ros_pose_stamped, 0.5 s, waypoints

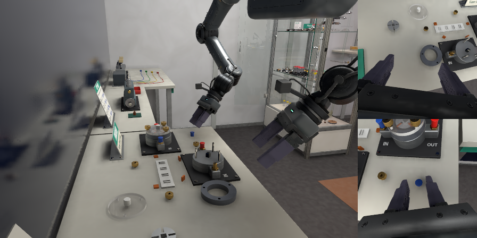R 213 -261 910, 65 1 -76, 1 -100 0, 36. L 331 263 1030, 55 -38 -74, -57 -82 0, 94. Base. Camera 742 680 1299, -41 -85 -33, -90 43 -1
right_pose: {position: {x: 0.2131, y: -0.2612, z: 0.9096}, orientation: {x: -0.937, y: -0.002, z: -0.348, w: 0.002}}
right_gripper: {position: 0.0362}
left_pose: {position: {x: 0.3306, y: 0.2633, z: 1.0301}, orientation: {x: 0.890, y: -0.280, z: 0.342, w: 0.108}}
left_gripper: {position: 0.0940}
base: {forward: 0.0000, left: 0.0000, turn_left: 0.000}

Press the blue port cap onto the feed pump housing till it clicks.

right_pose: {position: {x: 0.2207, y: -0.2615, z: 0.9019}, orientation: {x: -0.937, y: 0.002, z: -0.348, w: 0.000}}
left_pose: {position: {x: 0.3307, y: 0.2635, z: 1.0301}, orientation: {x: 0.890, y: -0.280, z: 0.342, w: 0.108}}
